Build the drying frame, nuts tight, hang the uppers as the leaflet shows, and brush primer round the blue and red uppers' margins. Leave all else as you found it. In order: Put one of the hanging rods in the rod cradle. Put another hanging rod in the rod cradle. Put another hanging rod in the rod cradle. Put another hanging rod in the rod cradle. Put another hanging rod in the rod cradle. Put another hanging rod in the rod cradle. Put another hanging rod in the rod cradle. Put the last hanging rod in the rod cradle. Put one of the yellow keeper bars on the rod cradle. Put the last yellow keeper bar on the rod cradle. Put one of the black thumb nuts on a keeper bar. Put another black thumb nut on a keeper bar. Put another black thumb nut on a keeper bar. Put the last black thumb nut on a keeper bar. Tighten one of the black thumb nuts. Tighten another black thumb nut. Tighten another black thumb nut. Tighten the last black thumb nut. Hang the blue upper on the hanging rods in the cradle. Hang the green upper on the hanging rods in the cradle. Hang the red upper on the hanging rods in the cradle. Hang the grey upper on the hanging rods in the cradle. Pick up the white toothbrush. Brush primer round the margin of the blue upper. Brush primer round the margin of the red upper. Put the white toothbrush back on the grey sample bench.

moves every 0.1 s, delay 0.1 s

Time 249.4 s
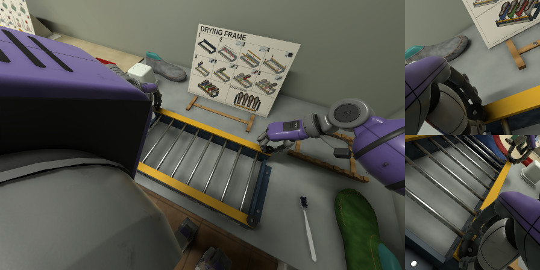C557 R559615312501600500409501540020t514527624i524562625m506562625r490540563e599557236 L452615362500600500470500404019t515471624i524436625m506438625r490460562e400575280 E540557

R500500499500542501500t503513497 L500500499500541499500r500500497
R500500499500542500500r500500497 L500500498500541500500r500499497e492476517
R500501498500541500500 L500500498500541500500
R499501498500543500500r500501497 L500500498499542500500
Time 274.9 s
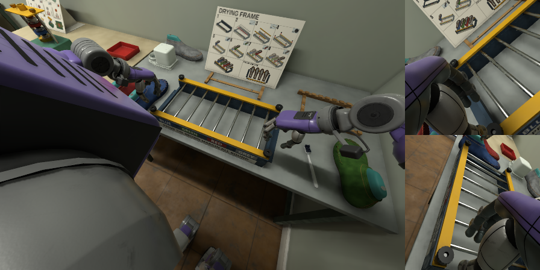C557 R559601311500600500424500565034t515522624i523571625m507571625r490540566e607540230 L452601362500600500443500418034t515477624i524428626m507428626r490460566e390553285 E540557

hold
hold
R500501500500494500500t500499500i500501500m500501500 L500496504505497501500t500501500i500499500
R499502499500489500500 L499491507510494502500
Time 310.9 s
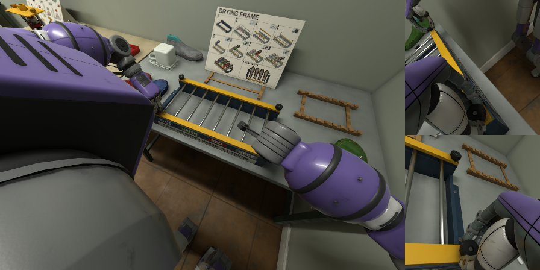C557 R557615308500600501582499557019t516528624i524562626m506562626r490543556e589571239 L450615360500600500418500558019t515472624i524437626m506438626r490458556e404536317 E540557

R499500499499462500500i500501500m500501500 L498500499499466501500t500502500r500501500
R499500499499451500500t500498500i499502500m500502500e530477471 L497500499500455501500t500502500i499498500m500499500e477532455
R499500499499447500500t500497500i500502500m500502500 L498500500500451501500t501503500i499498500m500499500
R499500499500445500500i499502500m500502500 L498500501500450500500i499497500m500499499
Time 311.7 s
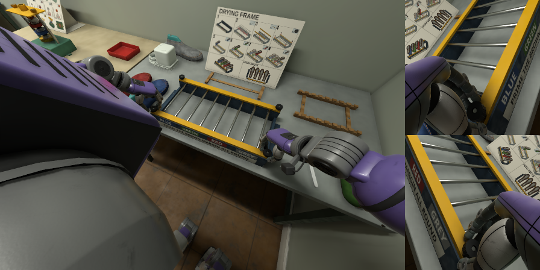C557 R556615308501600499471501596027t516525624i523566626m506568626r490543556e606551225 L450615360499600500414499449027t516475624i524432626m507433626r490458556e391552288 E540557

R501500501500463500500m500499500 L500501499500466500500e503520482
R501500501500463500500t500501500i501501499m500501500r500499502 L500500500500466500500i500499500m500499500r500501505
R500500501500463500500m501500500r500499505e490518513 L500500501500465500500i499500500r500502506
R499500501500459501500t499501500r500498507e485526517 L500500501500462500500i500501500r500501507
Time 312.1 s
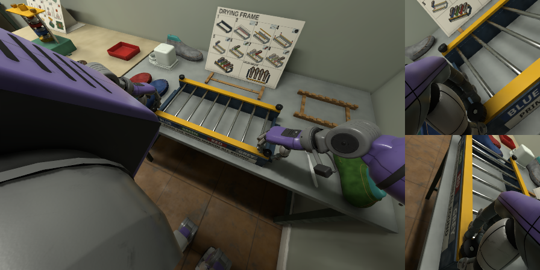C557 R557615308501600500425501566027t516525624i523567626m506567625r490543556e606545230 L450615360500600499450499414027t515474624i524432626m507433625r490458557e392561280 E540557

R500500500499451501500r500498506 L500500501500456501500i500501500r500501505
R500500500500445500500r500499505 L500500501501451501500r500500504
R499500500500443500500 L500500501501448500500
R499500500500455500500r500500502 L500500500500458500500
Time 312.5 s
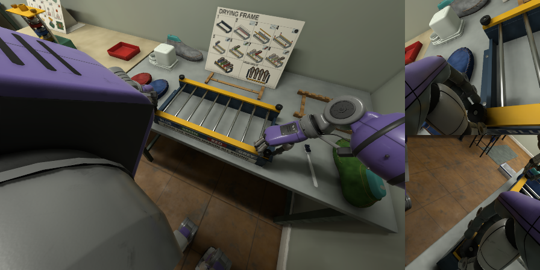C557 R557615308500600500400500502027t515526624i524567625m507568625r490540563e598553242 L450615360500600500511500401027t515474624i524432626m507432625r490460565e400574281 E540557

R500499501500476499500t500501500e485494521 L500500500500478501500t500499500
Rr500500501
Rt500502500
Lt500498500
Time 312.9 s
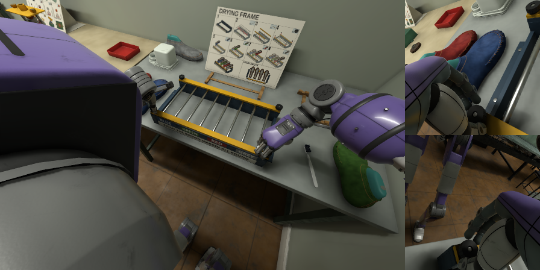C557 R557615308500600500408500462027t515525625i524567625m507568625r490540565e591551252 L450615360500600500548500412027t515475624i524432626m507432625r490460566e407581287 E540557

R500500500t500501500i500496500m500495500 Lt499500500i500506500m500505500
Lt500501500
R500500500500501500500i500496500m500495500 L499500500500501500500i500506500m500505500
R500500500500502500500i500496500m500494500 L499500500500502500500i500506500m500506500
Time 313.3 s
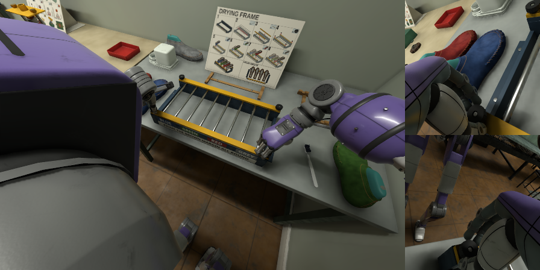C557 R557615308500600500408500462024t515526625i524565625m507564625r490540566e591551252 L450615360500600500547500412024t515475624i524436626m507436626r490460566e407581287 E540557

R500500500500507500500i500496501m500499500 L500500500500506500500i500501500m500506500
R500500500500515500500i500495500 L501500500500513500500t500499500m500506500
R501501499500524500500t500505499i499499500m499497499 L501500500500521500500t500495500i499504499m500501499
R501501499500531500500t501510498i499498498m499494498r500500499e519501474 L502500499500528500500t500490498i499508498m500502498r500500498
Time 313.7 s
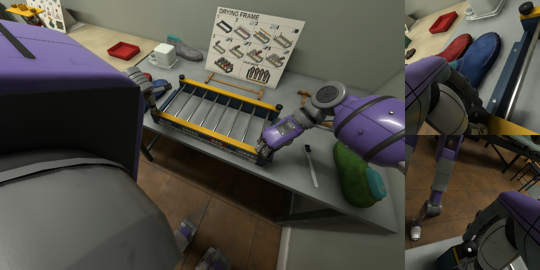C557 R557615308500600500404500473022t514525625i525561626m507563626r490540566e593552249 L450615360500600500538500408022t515476625i524438626m507441626r490460566e405579285 E540557

R501500500500536500500t502513497i499497498m499493497r500500497 L502500499500532500500t500486497i498510497m499504497r500500497
R500500500500538500500t503513497i499495498m500493497 L501500499500533499500i498510497m499506497
R500500499500538500500t503513497m500492497r500500497 L501500499500533499500t502488497r500500497
R500500499501537500500t503513497i499494498r500500497e515492475 L501500499500532500500r500500497
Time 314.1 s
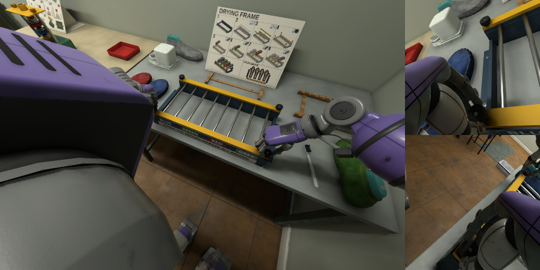C557 R557615308501600499403501523020t514527624i524562625m506562626r490540563e601552237 L450615360500600500495500400019t514473624i524438626m506440625r490460563e397571280 E540557

R501500499501537500500 L501500498499532500500
R501500499500538500500r500500497 L500500498499533500500i498511496r500500497
R500500498500538500500r500501497 L500500498499533500500
R499501498500538500500 L500500498500533499500r500499497
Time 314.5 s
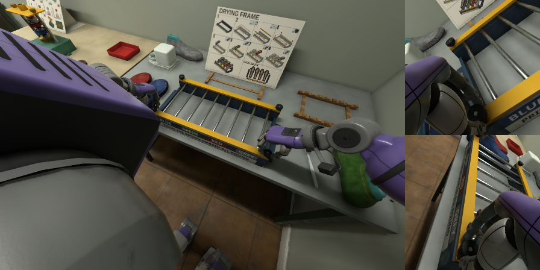C557 R557615308501600499429501570019t515528624i524562625m506562626r490541560e606549228 L450615360499600500449500414019t515473624i524438626m506440625r490460560e391559281 E540557

R499501498500537500500 L499500498500532499500
R499500498500537500500m500491496r500501498 L498500498499532500500
R500500498501531500500 L499500498499527500500t500489497r500499499
R499500499501517500500 L499499498500515500500
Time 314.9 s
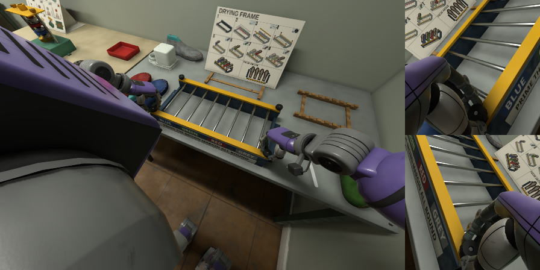C557 R557615308500600499476501597019t514528624i524562625m506563626r490542558e606553225 L450615360500600500415500447018t516472624i524437626m506440625r490459557e390552287 E540557

hold
R499500498 Lr499499499
hold
R499500498499505500500t503518495i498490497m499488495r500501500 L498500498499505501500t499484495i498515495m500508496r500499500
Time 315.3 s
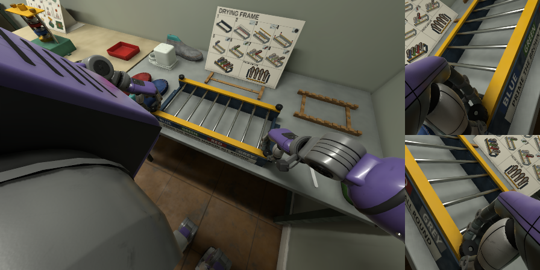C557 R557615308500600500491500600019t515528624i524562625m507562626r490542556e605556224 L450615360500600501409501458018t516472624i524437626m506441625r490458556e391552289 E540557

R499500498499516500500t503524492i497488496m499485494 L498500498499516501500t500478493i497518494m500511495
R499500499500525499500i497487495m499485493 L498500498499525500500
R499500499500528499500e489514511 L498500498499528500500t500478493i497519493
R499500499500528500500 L498500498499529501500i497520493r500500499
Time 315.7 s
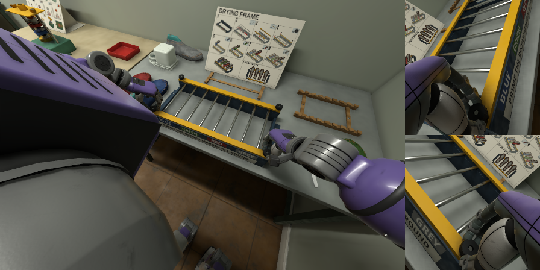C557 R557615308500600500512500599018t515529624i524562625m506562626r490543556e603560226 L450615360500600501403500477017t516471624i524437626m506441625r490457556e392552293 E540557

R499500499500528500500r500500499 L498500497499529501500
R498500498500529499500 L498500497499530501500
R498499498499528499500e483512520 L497500497499530501500
R498500499499528499500 L497500497499530501500t497479492m500509496
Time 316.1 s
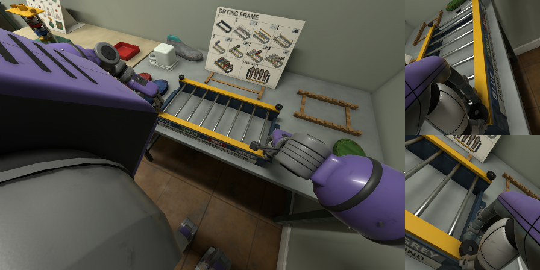C557 R557615308499600501551500586018t515529624i524562625m506562626r490543556e597566231 L450615360500600501402500518017t518471624i523436627m505442625r490457556e397549304 E540557

R498500499499529499500 L497500496499530501500e517472531
R498499498500524499500 L496500497499524501500t494479492i497521492m501507496e516470526
R498499499500513500500 L496500498500513501500e509481515
Lt492479492
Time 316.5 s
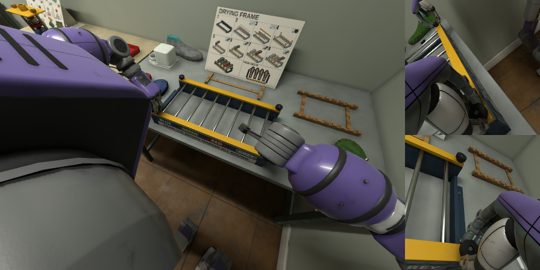C557 R557615308500600500580500560018t515529624i524562625m506562626r490543555e590571239 L451615360500600500416500555017t520471624i523436627m505442625r490457555e403538316 E540557

L495500497t498480493
hold
Rt501513496i499493498m500492497 L495500497499501501500t499489497i499512496m500504498
R498500499499499499500t500501500i500499500m500499500 Lt500499500i500501500m500501500
R498500499499491499500t500499500i500501500m500501500 L496500497499494501500t500501500i500499500m500499500
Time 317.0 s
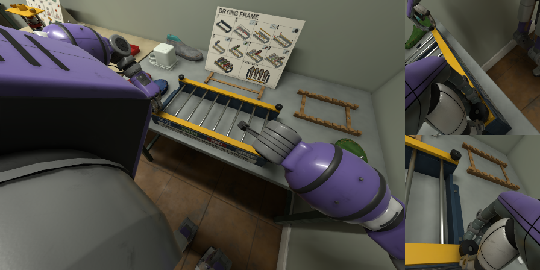C557 R557615308500600500582500557018t515529624i524562625m506562626r490543555e589571239 L451615360501600501418500557016t514470623i523436627m506442624r490457555e404537317 E540557

R498500499500476500500t500499500i500502500m500501500 L496501497499480501500t500502500i499499500m500499500
R499500499500465500500t500498500i500502500m500502500e525483478 L496501496499468501500t500502499i499499499m500498499
R499499499500457500500t500497500i500502500m500502500 L496500497499460501500t500503500i500498500m500498500
R499499499500449501500m500502499 L497501498499452500500t501503500i500497500m501498499
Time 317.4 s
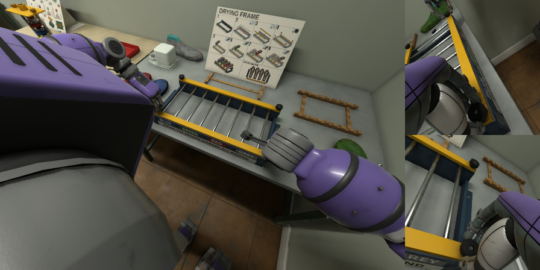C557 R557615308501600500561500579023t515527624i524565625m506565626r490543555e595567234 L451615360500600501406500534021t513473623i523434627m506439625r490457555e399546309 E540557

R499500499500444501500t500499500e525469475 L498501499500449500500
R500500499500443501500 L498500499500448500500t500499500
R501499500500449501500m500499499e515460499 L499500500500452500500m500502499e490506466
R501499501500457501500 L499499500500459500500m499503499e497517471
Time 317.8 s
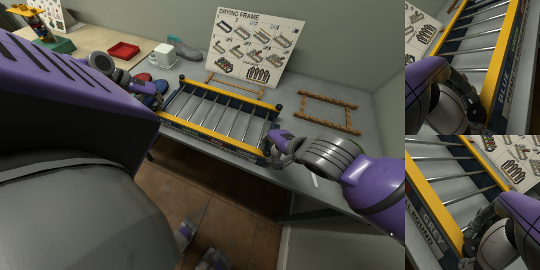C557 R556615308501600499487501599027t515525624i524566625m506568626r490543555e605555225 L450615360499600500407499464027t514475623i523431627m507435625r490457555e392553291 E540557

R501499501500463501500m500498500 L499499500500465500500m499504498e505531473
R501499501500464500500m500498500 L500500500501466500500
R501500501500463500500t500501500m500501500r500499503 L501501500501465500500m500503499
R500500501500462500500r500498504e490522512 L500500500500465500500m500503499
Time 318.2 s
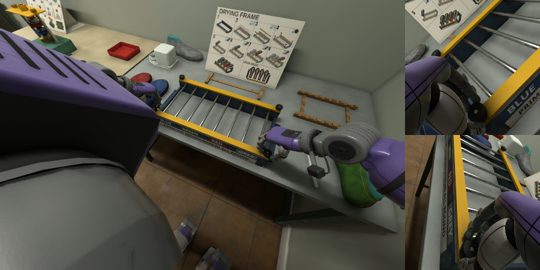C557 R557615308501600499434501575026t515525624i524566625m506566625r490543555e607544229 L450615360500600500440500420025t514473623i523431627m506436624r490457555e393563280 E540557

R499500500500458501500 L500500500500462500500e517531495
R499500499500450501500i500501500r500499504 L500500500500455500500
R500499500500446500500r500499505 L500500500500451500500m500502500
R499500500500444500500r500499505 L500500500500449500500e530527522
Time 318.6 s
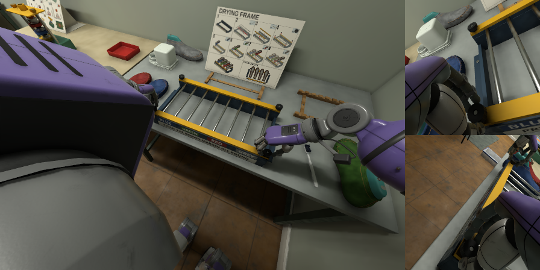C557 R557615308500600500402500521026t515526624i524566625m506568625r490541560e601551238 L450615360500600500494500400024t514474623i523431627m506437624r490457555e400575278 E540557

R499500501500455500500 L500500500500459501500
R500500501500478499500t500501500 L500499500500480501500t501499500
R501500500500493499500 L500500500
R501500499500499499500 Lm500501500
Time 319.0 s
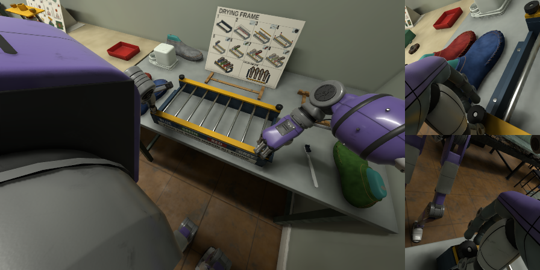C557 R556615308499600500407499462028t515525625i524567625m506568625r490540565e591551251 L450615359500600500547500412025t513475623i523431627m506438624r490457555e410584284 E540557

Rt499502499 Lt501498500
Rt500502500i500495500m500495500r500500502 Lt502502501i501510499m500499501r500503511
R500500500500501500500t500501500 Lm500498501
R500500500500502500500i500495500m500495500r500500501 L500500500500501500500i500510499
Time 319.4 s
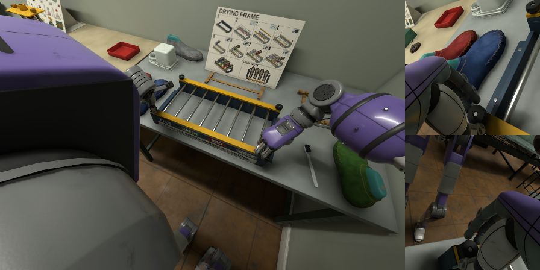C557 R557615308500600500408500461026t515525624i524566625m506567625r490540565e591551252 L450615360500600500547500412024t514475624i523432627m506438625r490458557e410584285 E540557

Ri500495500m500495500 L500500500500502500500t500498500i499503499m500501500
R500500500500502499500i500497500m500495500 L500500499500503500500t500493499i499505498m500503499r500500499
R500500500500504500500t500506499i499498499m500499499 L500500499500504500500r500500497
R501500500500504500500t501511497i499497498m500498498r500500498 L500500499500503500500i499506498m500503499
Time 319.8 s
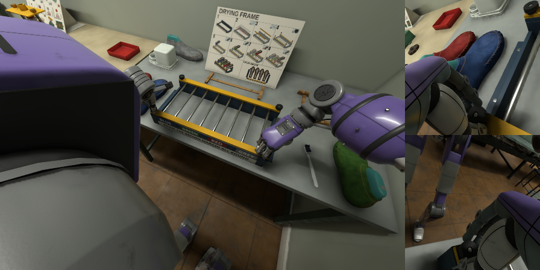C557 R556615308500600500407500464022t515525625i524561626m506562626r490540566e591551251 L450615360500600500545500411022t515475624i524438626m506438625r490460566e409584285 E540557

Rt501516496i499495498m500496497r500500497 L500500500t500494499i499507498r500500497
Ri499494498m500494497r500500497 Lr500500497
Ri499493498r500500497 Lt500493498i499508498m500503499
Rt502513497r500500497 Lt500491498r500500497
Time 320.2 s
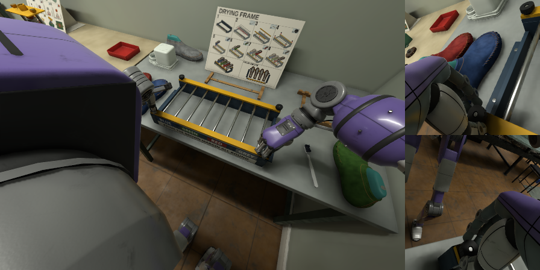C557 R557615308500600500406500467020t515528624i524562625m506563625r490540563e592551250 L450615360500600500543500410020t515474624i524438626m506439625r490460562e409583284 E540557

Rr500500497 Lr500499497
hold
R499499499r500501497 Lr500499498
hold
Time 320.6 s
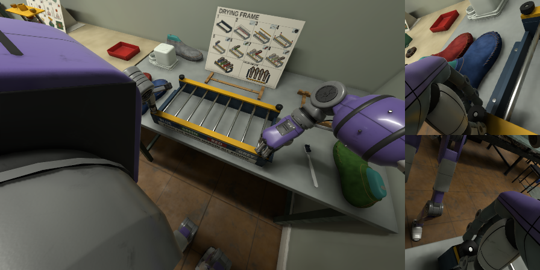C557 R557615308500600500406500467019t515527624i524561625m506562625r490540560e592551250 L450615360500600500543500410020t515474624i525439626m506439625r490459559e409583284 E540557

Lt501491498r500499498
Rr500501498
hold
R499499500500502500500t502516496i498493498m500493498 L500500499500503500500t501489498i498508498m500504499r500499499
R499499500500512500500t503524492i498489496m499489496r500501500 L500500499500512500500t501483495i498511496m500506497r500499500e489490495
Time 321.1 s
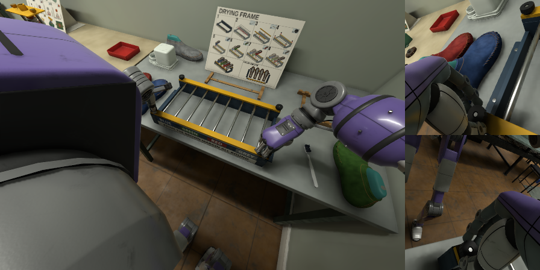C557 R557615308500600500406500467019t515527624i524561625m506562625r490542557e592551250 L450615360500600500543500410020t515474624i525439626m506439625r490458556e409583284 E540557

R499499499500522500500t503526491i498488496m499489495r500501500 L500500500500522500500t502483495i498512496m500507497
R500499499500527500500t503527491i498487496m499488495 L500500500500527500500t501481495i498514495m500508497
R500499500500529501500t504527491e516499476 L500500499500529500500t500481494
R499499500500528501500t506527491 L500500499500528500500t497478493i497515495m499508497
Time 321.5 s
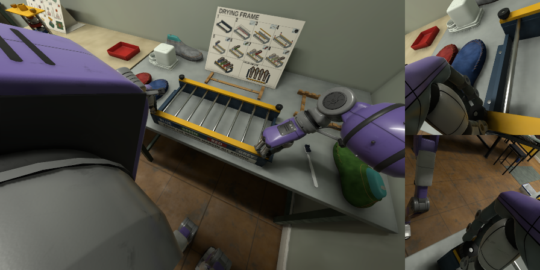C557 R557615308501600500400501494018t513528624i524560625m506561625r490543556e597552244 L450615360500600500516500401018t519473624i525439626m506441624r490457556e402578281 E540557

R500499500501528500500r500500499 L500500499500528499500t495476492i496517494m499508497r500500499
R500499500501528500500 L501500499500529499500t493475492i496518494
R500499500500528500500 L501500499500529500500i496519493
R500500500500528500500e510492484 L500500499499529500500t490476492
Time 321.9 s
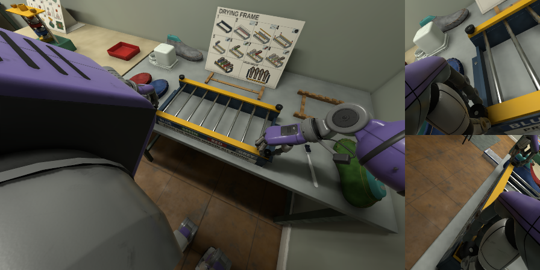C557 R557615308500600500406500535018t512528624i524559625m506562625r490543556e602552234 L450615360500600500475500403016t523471624i525437627m505443624r490457556e396569278 E540557

R500500500500527500500t510527491m500487494 L501500499499527500500
R500499500500517500500 L502500499500517500500t493478492i496522492
hold
Rt513527491i497490496
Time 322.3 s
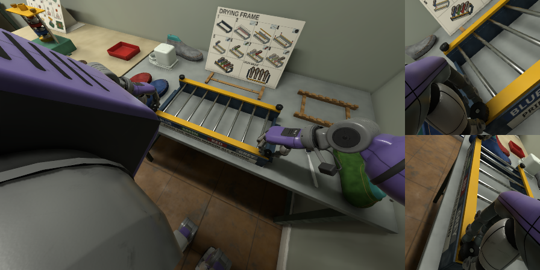C557 R557615308501600500424501565017t510528624i524558625m507562625r490543555e606549229 L450615360499600500444500417013t513469624i525436627m505446623r490457555e392561280 E540557

Lt501479492i495522491m501502498
Rt511521494i498492497m498489496 Lt501484495i495517494m500502499
Rt503507499i500497499m499496499 Lt500495499i498506499m500501500
R501499499500497500500t499500500i501500500m500501500 L503499496499497500500t503503501i500499500m500499500
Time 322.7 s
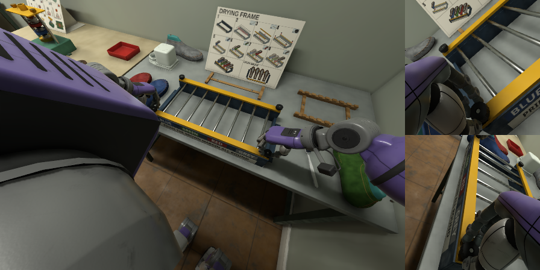C557 R557615308500600500424501565018t510528624i524559625m507562625r490543555e606549229 L449615360499600501443500418010t510467623i526437627m505446623r490457555e392560280 E540557

R501500499500481500500t500499500i500501500m501501500 L502500496499481500500t504503501i501498500m500498500
R501500499500465500500t500498500i500502500m501502500 L503500497499465500500t503504501i501498500m500497500
R501500500500455500500t500498500i499502500m501502500 L503500498500455500500t502503500i500498500m500498500
R500500500500452500500t500496499i500504499m500504499 L502500499500451500500t501506500i499495499m500494500r500501502
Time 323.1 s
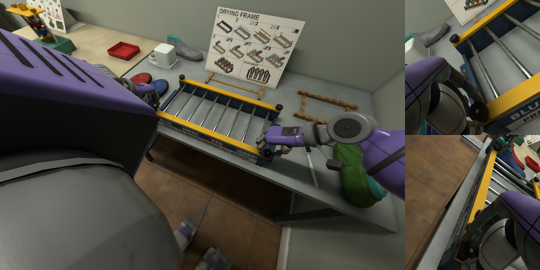C557 R557615308501600500409501542022t510526624i525561625m507564626r490543555e604551233 L450615360499600499466499406018t512471624i526434627m505443624r490457555e394566279 E540557

R500500500500451500500t500497499e475499540 L501500500501449500500t502505500i498497499m501491500r500501505
R500500500500453500500t501499500i500504500r500499502 L501500500501451500500t502503501i498499499m501491501r500503506
R500500501500466500500t503502500m499500500r500499505 L500499501501465500500t502499500i499501499m501494501r500502507
Rt504503501i499502501r500499505 L500499501500485500500t501497500i499502499m501499501r500501505
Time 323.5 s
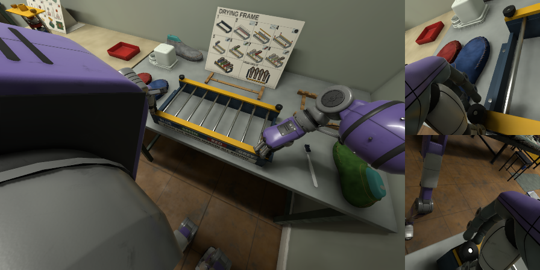C557 R556615308500600501404500473029t510522624i525565625m507568625r490543556e593552249 L450615360500600500536500407029t514477624i525430626m505434624r490459560e405580284 E540557

R501500499500497499500t504503500r500499505 Lr500500504
R501500499i499501500r500499505
R500500500r500499504
Rt502502500 Lt501498500
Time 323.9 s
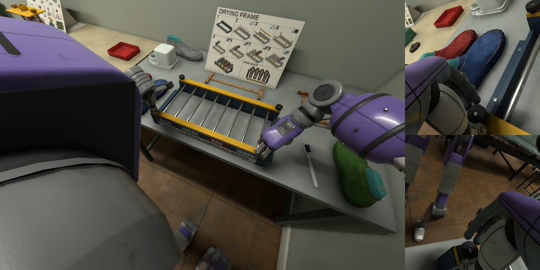C557 R557615308500600500408500461027t513525624i524567626m506568625r490541562e591552252 L450615360500600500547500412027t515475624i524432625m506432625r490460565e408582286 E540557

hold
R500500500
Rt502502500 Lt501497500
Rt502503500
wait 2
R500501500500501500500t501501500i500496500m500496500r500500501 Lt500498500i500504500m500505500
Rm500495500 L500500501500501500500t500499500
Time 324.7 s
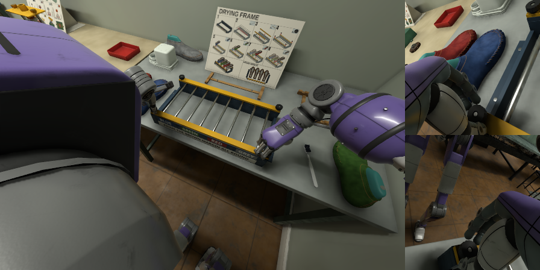C557 R557615308500600500408500461027t515525625i524567625m506568625r490540565e591551252 L450615360500600500547500412027t515475625i524432625m506433625r490460566e408582286 E540557

R500500500500502500500i500495500m500495500r500500501 L500500501500502500500i500504500m500505500
R499500500500502500500i500495500m500495500 L499500500500502500500i500504500m500505500
R500500500500503500500i500495500m500495500 L500500500500503500500i500504500m500505500
R500500500500504500500i500501500m500495500 L500500500500504500500i500504500m500503499
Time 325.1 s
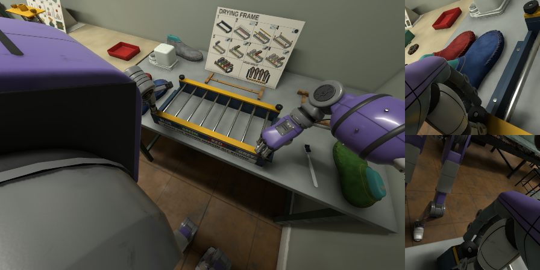C557 R556615308500600500407500464022t515525625i524562626m506562626r490540566e591552251 L450615360500600500545500411022t515475625i524437625m507438626r490460566e408582286 E540557

R500500500500503500500t501507499i499498499m500499499 Lt501493499i500501500
Rt501513497i499496498m500497497r500500498 Lt501488497i499502499m500503498r500500499
Rt502515496i499494498m499496497r500500497 Lt501483496i499505498m499506498r500500497
Rt502511497i500496499 Lm499506497
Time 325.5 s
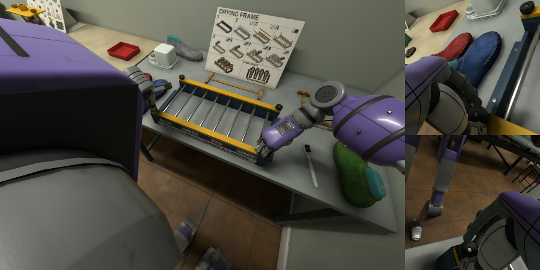C557 R556615308500600500406500467021t514526625i524562625m507562625r490540565e592552250 L450615360500600500542500409020t515474625i524438625m507439625r490460565e407581285 E540557

R500500500500502500500t502512497i499494499m499494498r500500497 L500500500500502500500t501483495i499507497m499508496r500500497
R500500500500512500500t503519495i499491497m500491496r500500497e508498492 L500500500500512500500t503475492i498511496m500511495r500500497
R500500500500522500500t503520494i498490497m500491496 L500500501500522500500t503474491i498512496m500511495
R500500499500527500500t504521494r500500497 L500499500501527500500t502473491i498513496r500500497
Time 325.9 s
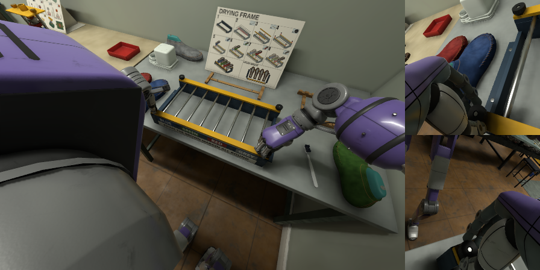C557 R557615308500600500402500478019t513527624i524561625m506561625r490541561e593552249 L450615360500600499532499405018t516473625i524438625m506441625r490460561e406580284 E540557

R500500500500529500500t505523493i498490497m499490496 L500499500501528500500r500499497
R500500500500528500500t507524493m499489496r500501497 L501500501500528500500t497481494i498510497m500507497
R500500500500528501500t509526492i498490496m499487495e514496479 L501500501500528500500t495480493i498512496m500508497r500499498
R500500501500529501500t511526491i498490496m500486494 L501500500500529499500t493477492i498513496r500499498
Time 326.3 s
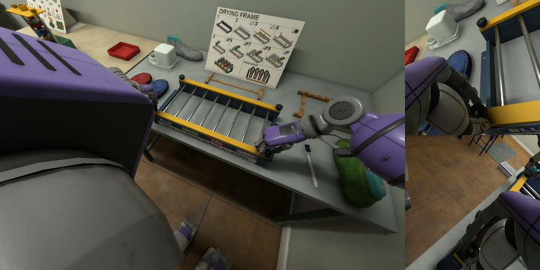C557 R557615308501600500402501519017t509528624i524559625m506562625r490541558e600552240 L450615360499600500491500400017t522472625i523437625m506442624r490459558e398573280 E540557

R500500501500529500500t513526491r500501499 L501500500500529499500t491475491i498515495m500508497
R501500501500529499500t514526491 L501500499500530500500t489475491r500499499
R501500501501527500500 L503500499500528500500t494476491i498517494m500506497r500499499
R501500500501518501500t517526491m498485493r499501499 L504500498499517500500t499478492
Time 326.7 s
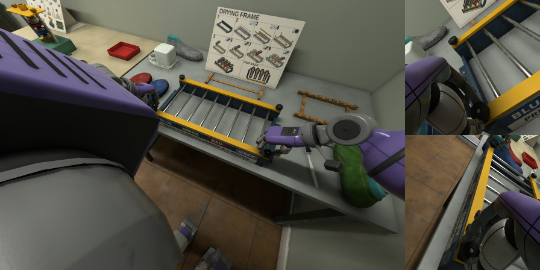C557 R557615308501600499418501557017t507528623i525558624m507562625r490542557e605550231 L449615360499600501451500413012t511468623i523435626m506446624r490458556e393563279 E540557

L504499497499507499500t507482494i498521492m500505498
Rt518526491i496488496 Lt510481493i499516495m500506497
hold
Rt518526491m499488495 L503500494499500500500t510483494
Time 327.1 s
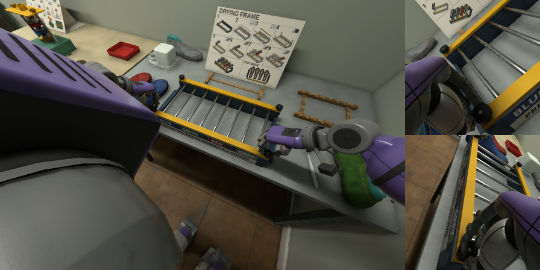C557 R557615308500600501424500565016t509529624i524560625m506560625r489543556e606549228 L449615361500600501443501418002t507460621i523438625m506449622r490457555e391559281 E540557

Lt509491498i499510497m499500500r500501502
Lt508505502i500500499m500490502r500501505
R499500497t519527490i498486494m500489494 Lt508514503i500494500m500483503r500502509
Lt508515503i500493500m500484503r500502508
Lt511515503i500494500r500501505
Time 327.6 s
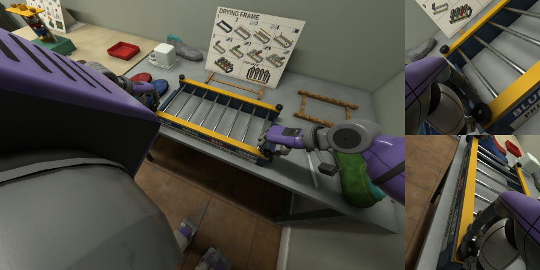C557 R557615308500600501424499565016t509529624i524561625m505559625r489543556e606549229 L449615361500600501443501418011t506464622i524435625m506440624r490459560e391559281 E540557

Lt508509501i500497500r500500503
Lt502502500i500500499m500499500r500500501
R498500497i496484494 Lt499498500i500501500
hold
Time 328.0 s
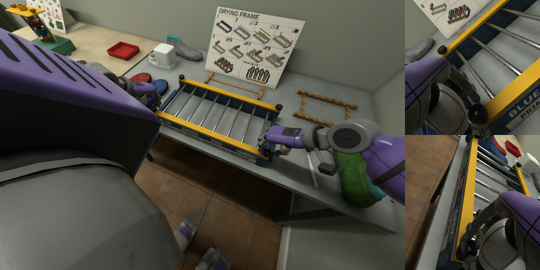C557 R557615309500600501424499565016t510529624i525561625m506560625r489543556e605549229 L450615360500600500442500418033t517479625i524430625m506431626r490460566e391559281 E540557

L500500499500497500500
L500500498500480500500t499499500
L501500498500461500500
L501499499500451500500
